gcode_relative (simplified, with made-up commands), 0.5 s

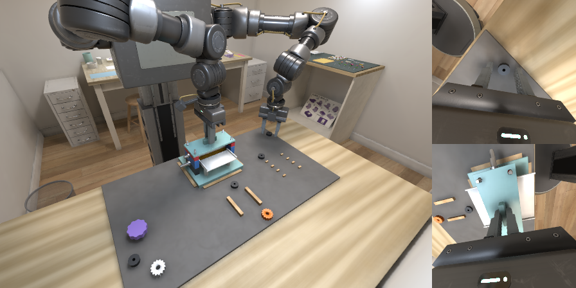R 410 16 124, 0 1 -100, -100 -4 0, 11. L 370 338 26, 0 0 -100, 82 57 0, 46. Base. Camera 880 -238 497, -69 41 -59, 50 87 1

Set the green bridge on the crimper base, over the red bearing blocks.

T1 G91 G1 X0.0 Y0.0 Z0.0 A0.0 B0.0 C0.0 S0.2
T2 G91 G1 X0.0 Y-0.2 Z-1.2
